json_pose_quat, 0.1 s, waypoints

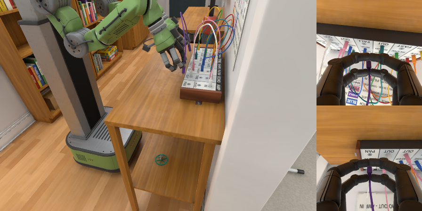R 581 -186 873, 50 0 -86, -3 100 -1, 0, tips 18 -4 131, 18 5 131, -18 9 131, -18 -9 131. L 569 27 872, 73 -14 -66, 5 99 -15, 0, tips 18 4 131, 18 -5 132, -18 -8 130, -18 9 131. Base. Camera 687 -801 1183, -25 75 -61, 96 28 -4
{"right": {"position": [0.581, -0.186, 0.873], "rotation": [0.260, -0.015, 0.965, -0.002], "gripper": 0.000, "thumb": [0.018, -0.004, 0.131], "index": [0.018, 0.005, 0.131], "middle": [-0.018, 0.009, 0.131], "ring": [-0.018, -0.009, 0.131]}, "left": {"position": [0.569, 0.027, 0.872], "rotation": [0.402, -0.006, 0.912, -0.078], "gripper": 0.000, "thumb": [0.018, 0.004, 0.131], "index": [0.018, -0.005, 0.132], "middle": [-0.018, -0.008, 0.130], "ring": [-0.018, 0.009, 0.131]}, "base": [0.000, 0.000, 0.000]}

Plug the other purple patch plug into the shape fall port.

{"right": {"position": [0.629, -0.184, 0.862], "rotation": [0.256, -0.024, 0.966, 0.000], "thumb": [0.018, 0.015, 0.114], "index": [0.018, -0.025, 0.104], "middle": [-0.018, -0.018, 0.109], "ring": [-0.018, 0.019, 0.108]}, "left": {"position": [0.571, 0.025, 0.873], "rotation": [0.414, -0.015, 0.906, -0.081], "thumb": [0.018, -0.015, 0.114], "index": [0.018, 0.025, 0.105], "middle": [-0.018, 0.018, 0.108], "ring": [-0.018, -0.018, 0.108]}, "base": [0.001, 0.000, 0.000]}
